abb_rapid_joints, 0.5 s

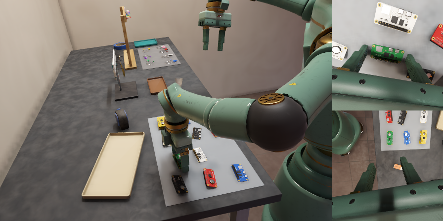R joints 119 17 -86 94 -95 93 -89, 468 42 243, -5 36 -93, 65 72 24, 52. L joints 100 76 -103 108 112 -91 -76, 453 407 12, -1 0 -100, -70 72 0, 79. Torso joints 230. Camera 197 895 537, 43 -73 -53, -89 -45 -9
T_ROB_R: MoveAbsJ [118.6,17.2,-85.7,94.3,-95.1,92.8,-88.7], vmax, fine, tool0;
T_ROB_R: g_MoveTo 52.0;
T_ROB_L: MoveAbsJ [100.1,75.5,-102.5,108.1,111.7,-90.6,-75.7], vmax, fine, tool0;
T_ROB_L: g_MoveTo 79.0;
Set_torso [229.9];

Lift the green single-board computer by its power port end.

T_ROB_R: MoveAbsJ [114.4,21.6,-83.6,98.2,-96.6,87.0,-75.9], vmax, fine, tool0;
T_ROB_L: MoveAbsJ [100.0,75.5,-102.5,108.1,111.6,-90.3,-75.7], vmax, fine, tool0;
T_ROB_L: g_MoveTo 33.5;
